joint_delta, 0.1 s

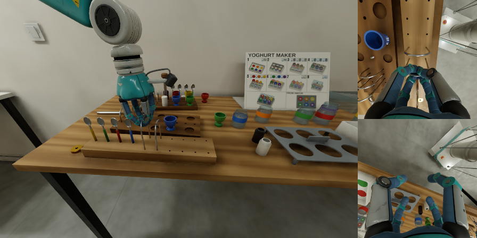R joints 99 79 -100 122 99 -69 -32, 388 -299 192, 1 1 -100, -2 100 1, 59, tips 0 -36 123, 36 0 123, 0 36 123, -36 0 123. L joints 90 67 -103 123 -93 58 -43, 382 240 110, 3 -7 -100, -43 -90 5, 0, tips 0 3 123, 6 0 123, 0 -5 124, -5 0 123. Torso joints 447. Base. Head 24 30. Camera 159 37 284, 79 35 -50, 41 -91 0

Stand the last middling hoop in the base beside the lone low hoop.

R499499500501499501501501t500500500i500500500m500500500r500500500 L533472487489525542515500t500474480i467500470m500535468r533500470 T501 B500500500 E500500
